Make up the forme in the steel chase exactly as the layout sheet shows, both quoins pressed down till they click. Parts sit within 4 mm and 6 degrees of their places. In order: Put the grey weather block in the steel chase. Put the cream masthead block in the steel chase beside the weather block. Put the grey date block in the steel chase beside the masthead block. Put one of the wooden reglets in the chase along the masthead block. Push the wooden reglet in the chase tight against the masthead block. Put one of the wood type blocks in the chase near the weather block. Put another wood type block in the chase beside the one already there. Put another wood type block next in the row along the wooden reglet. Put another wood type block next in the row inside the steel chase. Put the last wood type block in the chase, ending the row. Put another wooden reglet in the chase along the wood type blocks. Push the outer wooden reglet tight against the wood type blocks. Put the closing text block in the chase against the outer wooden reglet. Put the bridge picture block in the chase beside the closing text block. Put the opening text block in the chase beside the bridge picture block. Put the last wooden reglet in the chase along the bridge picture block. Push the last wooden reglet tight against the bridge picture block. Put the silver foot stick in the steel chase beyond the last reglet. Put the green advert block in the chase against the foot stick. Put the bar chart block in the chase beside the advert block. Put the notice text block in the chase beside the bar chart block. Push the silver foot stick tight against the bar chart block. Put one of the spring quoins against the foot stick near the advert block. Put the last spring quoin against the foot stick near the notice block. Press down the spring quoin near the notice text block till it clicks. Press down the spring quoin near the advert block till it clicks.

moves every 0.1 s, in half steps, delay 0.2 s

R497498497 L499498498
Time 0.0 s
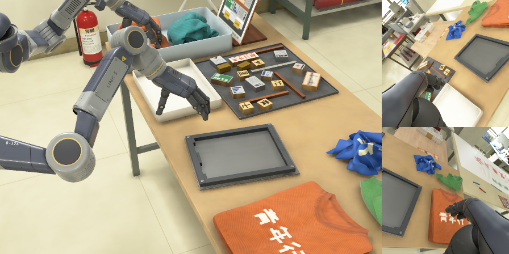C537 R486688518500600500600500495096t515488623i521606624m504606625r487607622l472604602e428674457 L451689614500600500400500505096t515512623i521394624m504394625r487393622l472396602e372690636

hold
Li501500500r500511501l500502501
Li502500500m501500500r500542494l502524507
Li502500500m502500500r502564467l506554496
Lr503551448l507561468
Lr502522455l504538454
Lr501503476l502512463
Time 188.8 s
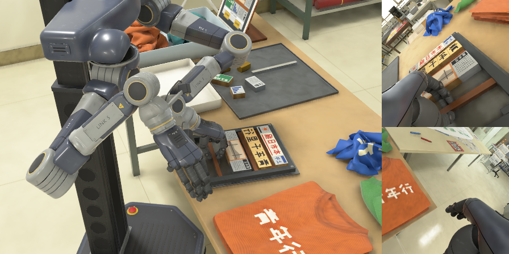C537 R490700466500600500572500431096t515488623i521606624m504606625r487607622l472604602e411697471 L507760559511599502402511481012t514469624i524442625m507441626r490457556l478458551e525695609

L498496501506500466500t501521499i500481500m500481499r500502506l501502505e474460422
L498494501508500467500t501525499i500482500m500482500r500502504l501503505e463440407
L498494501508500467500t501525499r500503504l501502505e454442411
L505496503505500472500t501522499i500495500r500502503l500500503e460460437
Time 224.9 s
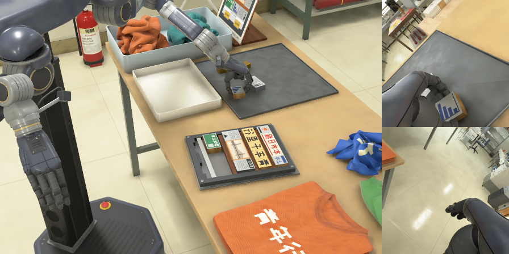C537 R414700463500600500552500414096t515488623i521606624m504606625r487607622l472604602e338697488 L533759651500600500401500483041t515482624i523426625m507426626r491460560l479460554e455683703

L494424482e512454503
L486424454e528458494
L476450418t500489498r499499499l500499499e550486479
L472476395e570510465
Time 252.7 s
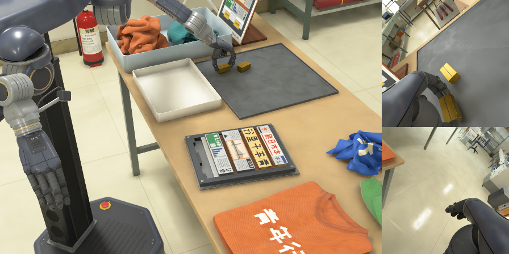C537 R414700463500600500552500414096t515488623i521606624m504606625r487607622l472604602e339697488 L521758695500600500411500454046t515484624i524423625m506423625r490459562l479460556e435666709

L498496500e504492499
L498484500r500499497l500499498
L500466498
L503438486498506500500
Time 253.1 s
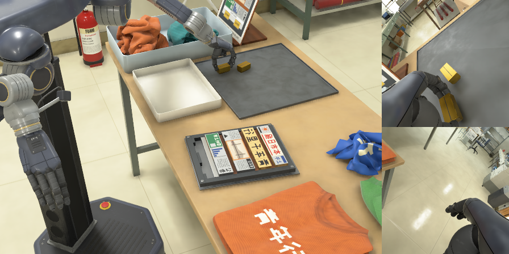C537 R414700463500600500552500414096t515488623i521606624m504606625r487607622l472604602e339697488 L521758695500600500411500454046t515484624i524423625m507423625r490460559l479460554e435664709

L506420468498514500500r499499498l500499498e505424489
L512438433500528500500e519440488
L519468402500542500500e538466488
L523488388500548500500e548484489
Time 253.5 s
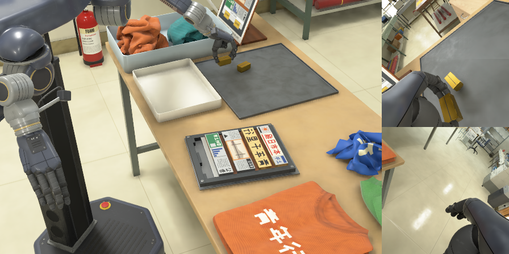C537 R414700463500600500552500414096t515488623i521606624m504606625r487607622l472604602e339697488 L522744690500600500408500461046t515484624i524424625m507423625r490458557l478459552e437652707

L519496385500548500500e555490486
L515498384500548500500
L510498383498550500500
L503498384498550500500
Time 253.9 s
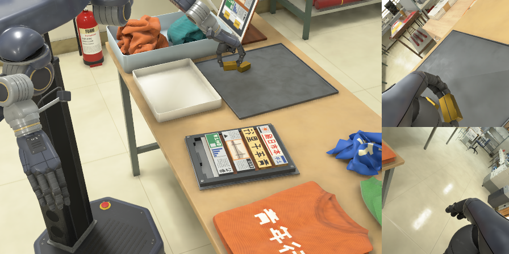C537 R414700463500600500552500414096t515488623i521606624m504606625r487607622l472604602e339697488 L527742665500600500400500497046t515484624i524424625m507423625r490458556l478458551e449649704

L497498384500548500500e564490472
L489498384500548500500e560504473
L482498385498550500500e556512472
L476498387498548500500e557502466
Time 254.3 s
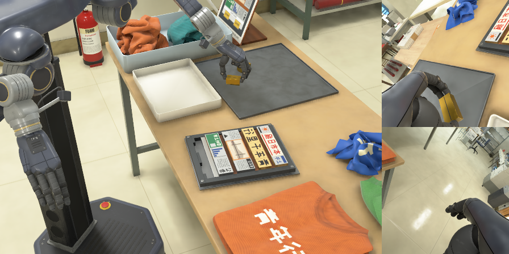C537 R414700463500600500552500414096t515488623i521606624m504606625r487607622l472604602e339697488 L528742639500600500406500534046t515484624i524424625m507423625r490458556l478458551e462648699

L469498390498548500500e555510466
L458498391500546500500e551522469
L449498395500544500500e553516461
L442498400498544500500e552506455
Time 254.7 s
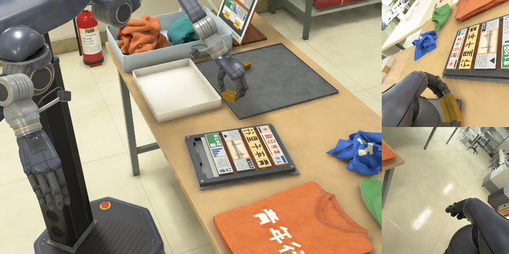C537 R414700463500600500552500414096t515488623i521606624m504606625r487607622l472604602e338697488 L522742613500600500426500567046t515484624i524424625m507423625r490458556l478458551e475651691

L437498401498544500500e554506447
L435498402500542500500e553508441
L437498405500540500500e553506433
L440502407498540500500e551506426
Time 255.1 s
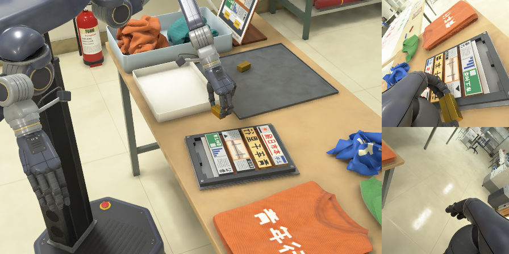C537 R414700463500600500552500414096t515488623i521606624m504606625r487607622l472604602e338697488 L509741591500600500452500588046t515484624i524424625m507423625r490458556l478458551e487653680

L448506418498536500500
L465516450498522501500
L484522480498508501500
L497514497500502500500
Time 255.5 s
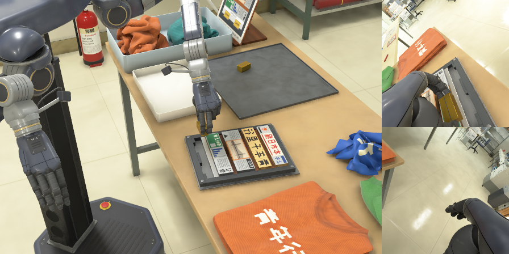C537 R414700463500600500552500414096t515488623i521606624m504606625r487607622l472604602e338697488 L497743571500600500479500598046t515484624i524424625m507423625r490458556l478458551e496655666

L499504504
hold
hold
L498512501498498500500
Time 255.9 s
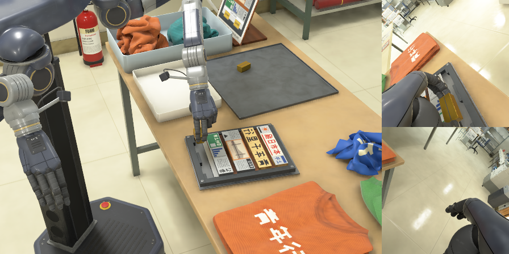C537 R414700463500600500552500414096t515488623i521606624m504606625r487607622l472604602e338697488 L496746570500600500481500598046t515484624i524424625m507423625r490458556l478458551e497657665

L497526503
L499530506500498500500
L499524504
L498514501
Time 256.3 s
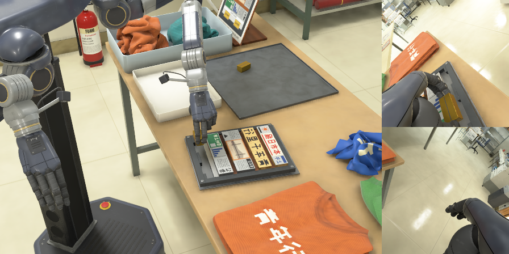C537 R414700463500600500552500414096t515488623i521606624m504606625r487607622l472604602e338697488 L496750570500600500480500598046t515484624i524424625m507423625r490458556l478458551e497663665

hold
hold
hold
L500504500
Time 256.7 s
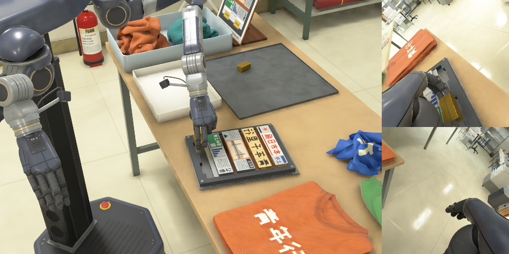C537 R414700463500600500552500414096t515488623i521606624m504606625r487607622l472604602e338697488 L496752571500600500479500598046t515484624i524424625m507423625r490458556l478458551e497665666

L500510500500502500500
L498512500
L498512501
L500512502
L500510502e503504497
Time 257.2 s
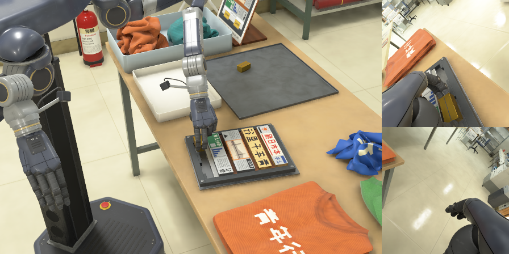C537 R414700463500600500552500414096t515488623i521606624m504606625r487607622l472604602e338697488 L496755570500600500480500598046t515484624i524424625m507423625r490458556l478458551e497667665

hold
hold
hold
Lt500494500i499503500m500503500
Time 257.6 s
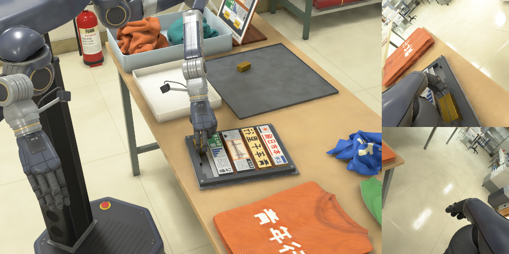C537 R414700463500600500552500414096t515488623i521606624m504606625r487607622l472604602e338697488 L496757570500600500480500598046t515484624i524424625m507423625r490458556l478458551e498668664

Lt500499500i500500501m500501500
Lt500501500i500498500m500498500
Lt500502500i500497500m500497500
Lt500504500i500496500m500496500
Lt500505500i500495500m500495500r500501502l500501501
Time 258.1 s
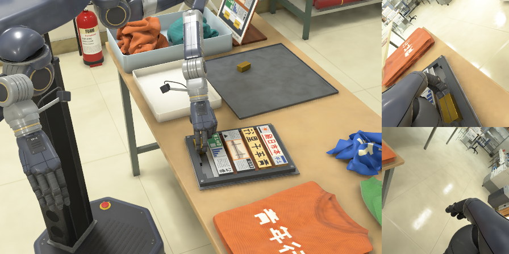C537 R414700463500600500552500414096t515488623i521606624m504606625r487607622l472604602e338697488 L496756570500600500480500598050t515486624i524421626m507421625r490458556l478458551e498668665

Lt500503500l500500503
Lr500501506l500501503
Lr500501504l501502506
hold
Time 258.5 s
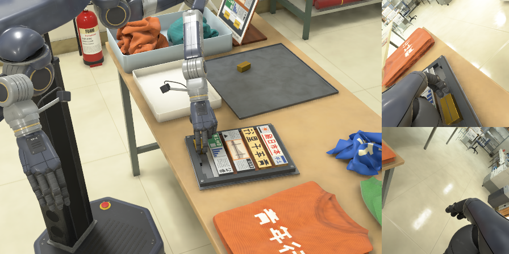C537 R414700463500600500552500414096t515488623i521606624m504606625r487607622l472604602e338697488 L496756570500600500480500598058t515490624i524417626m507417625r490459559l478459554e498668664

Lr500500502l500500503
Lr500500502l500500502
L498498501r500500502
L498494501r500500502
L500478502r500500502l501500501
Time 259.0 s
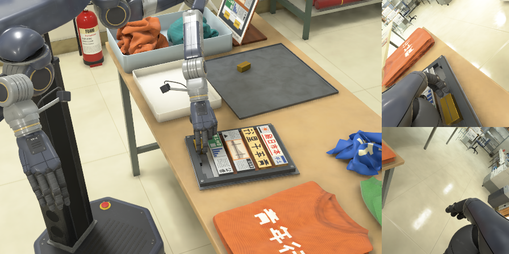C537 R414700463500600500552500414096t515488623i521606624m504606625r487607622l472604602e338697488 L496756570500600500480500598059t515490624i524417626m507416625r490460563l478461559e498668665

L499456504r500500502
L507440524500490500500
L519436556500474500500
L528452587500460500500e445468583
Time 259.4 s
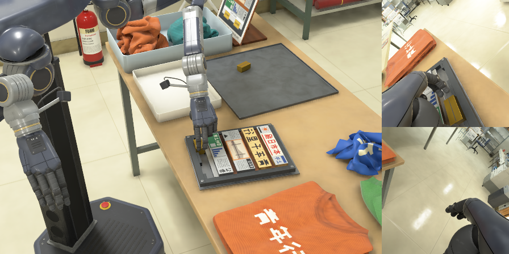C537 R414700463500600500552500414096t515488623i521606624m504606625r487607622l472604602e338697488 L496750571500600500479500598059t515490624i524417626m507416625r490460566l479461560e496660667

L535478609500450500500e430492594
L540496617500446500500e420514594
L542502617500446500500e416514583
L542500617500446500500e416508568
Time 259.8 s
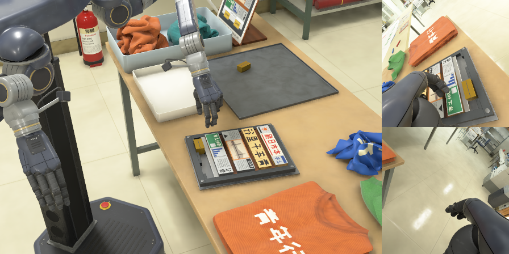C537 R414700463500600500552500415096t515488623i521606624m504606625r487607622l472604602e338697488 L503741591500600500449500586059t515490624i524417626m507416625r490460566l479461560e481658688

L540500617500446500500e419504555
L540500617502444500500
L541500619502444500500
L541500619500446500500
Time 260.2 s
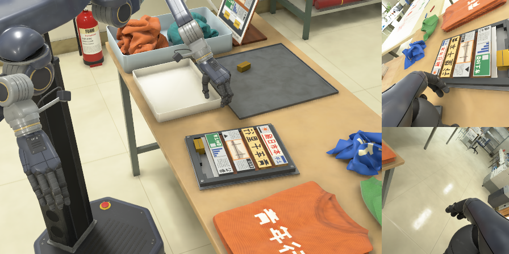C537 R414700463500600500552500414096t515488623i521606624m504606625r487607622l472604602e339697488 L513742617500600499418500557059t515490624i524417626m507416625r490460566l479461560e462659701

L540500617500446500500e448504518
L540500617502446500500e462502512
L542500617502446500500e469504511
L540500617500446500500e476508507
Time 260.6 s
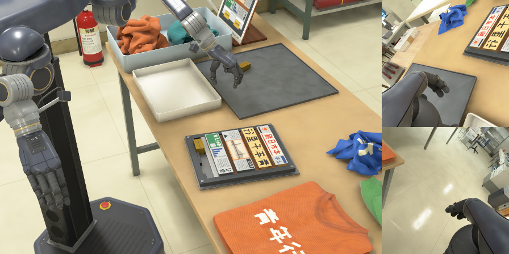C537 R414700463500600500552500414096t515488623i521606624m504606625r487607622l472604602e339697488 L522742644500600499402500518059t515490624i524417626m507416625r490460566l479461560e450661706

L539500618500446498500e487506503
L540498617502446499500
L542498617502444500500
L539502612500446500500e517514496
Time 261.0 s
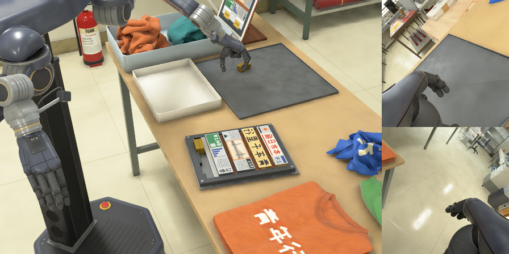C537 R414700463500600500552500414096t515488623i521606624m504606625r487607622l472604602e339697488 L532742670500600499403500476059t515490624i524417626m507416625r490460566l479461560e446662707

L536506607500450500500e522510495
L528514581502462500500e522516495
L515526541502480500500e517520496
L504524511
